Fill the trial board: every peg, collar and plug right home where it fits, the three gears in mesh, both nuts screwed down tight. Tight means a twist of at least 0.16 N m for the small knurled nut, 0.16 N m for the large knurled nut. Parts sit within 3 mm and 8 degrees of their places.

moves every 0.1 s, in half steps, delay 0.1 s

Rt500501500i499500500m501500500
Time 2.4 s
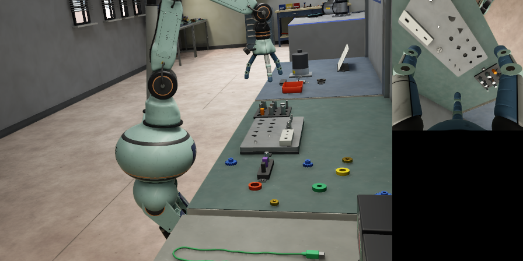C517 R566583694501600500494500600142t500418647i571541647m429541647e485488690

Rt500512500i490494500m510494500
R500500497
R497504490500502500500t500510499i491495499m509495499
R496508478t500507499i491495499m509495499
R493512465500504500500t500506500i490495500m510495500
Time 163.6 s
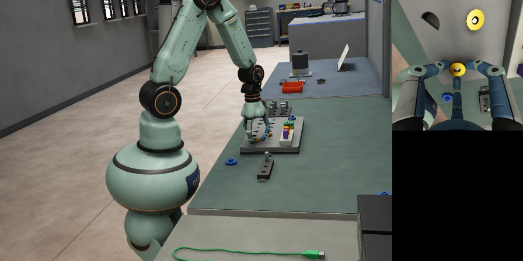C517 R546635652500600500568500427039t500472647i523513646m476513646e509498628

R502500499502396499500
R500500500502394499500
R500500500501394502500
R500500500501392502500
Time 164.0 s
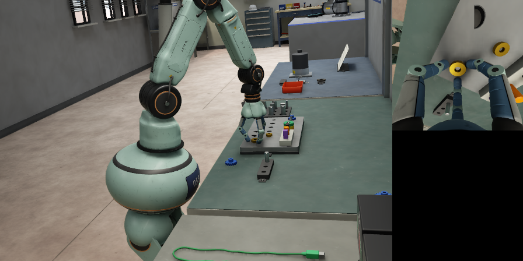C517 R546635652500600500600500507040t500472647i524514647m475514646e509498628

R500500500500394500500
R500500500500396500500
R500500500500396500500
R500500500501394502500
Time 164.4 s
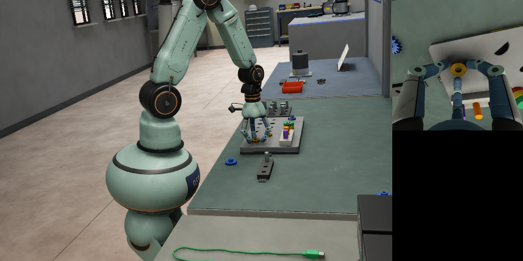C517 R546635652500600500572500569040t500472647i524514647m475514646e509498628

R500500500501392502500
R500500500500394500500
R500500500500396500500
R500500500500394500500
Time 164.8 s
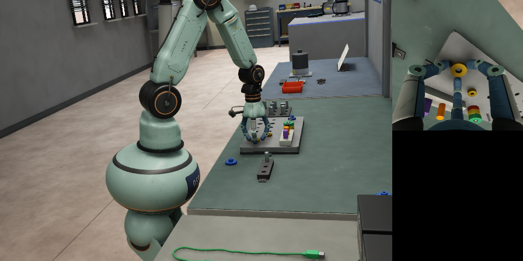C517 R546635652500600500491500600040t500472647i524514647m475514646e509498628

R500500500501394502500
R500500500501394502500
R500500500502394499500
R500500500502396499500
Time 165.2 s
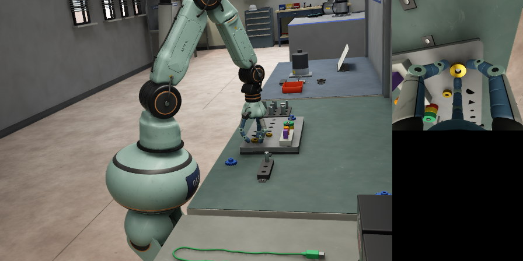C517 R546635652500600500422500563040t500472647i524514647m475514646e509498628

R499500498500394500500
R500500500500394500500
R500500500501398502500t500505500i495497500m504498500
R500500500501418502500
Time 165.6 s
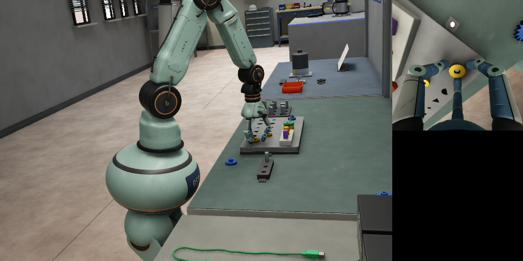C517 R546635652500600500400500499040t500472647i524514647m476514646e509498628

R500500500500438500500t500505500i495497500m504498500
R500500500500468500500t500501500i495497500m500500501
R500500500500490500500i495497500m499500500
Rt500504498i496498498m504498498
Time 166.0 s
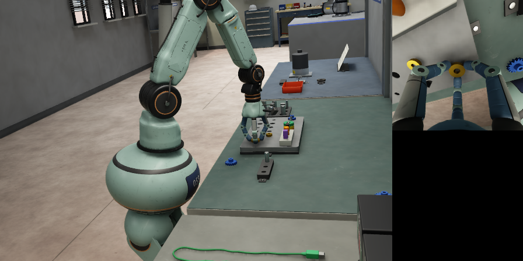C517 R546635652500600500408500462032t500476647i519511647m478513647e509498628

Rt500510496i490494495m512493495
R500500500500504500500t500513495i487492492m515492493
R500500500500528500500
R498500501500556500500i487492493m513492494
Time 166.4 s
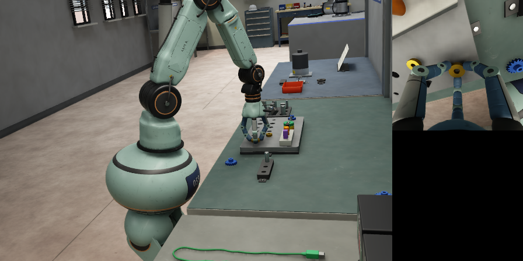C517 R546635652500600500406500465028t500478646i517510646m479513646e509498628

R498500501500582500500m513490494
R500498500499600498500t500512495i485493493
R500498500499608498500t500513494i483492491m514489493
R500500500500610500500t500515493i482490490m516487491
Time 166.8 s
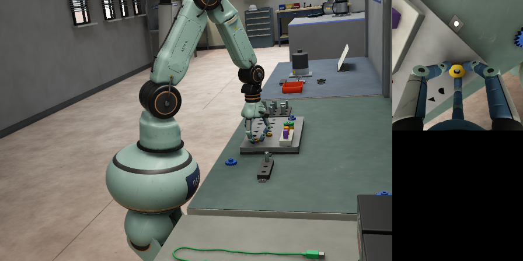C517 R546635652500600500408500539028t500478646i518510646m480513646e509498628

R502500499500610500500i481490489m517487490
R503498500498608501500
R503498500498610501500t500514494i481489489m517486490
R503500500499608498500
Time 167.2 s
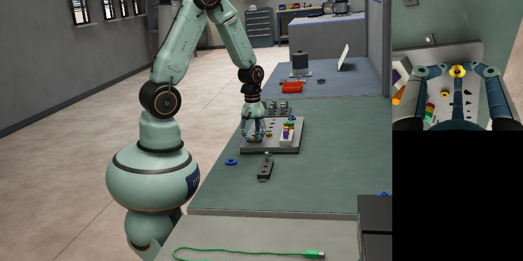C517 R546635652499600500466500594028t500479646i518510646m480513646e509498628

R502498499499608498500
R503498498499610498500
R503500498500610500500
R503498498500610500500i480490489m515485491
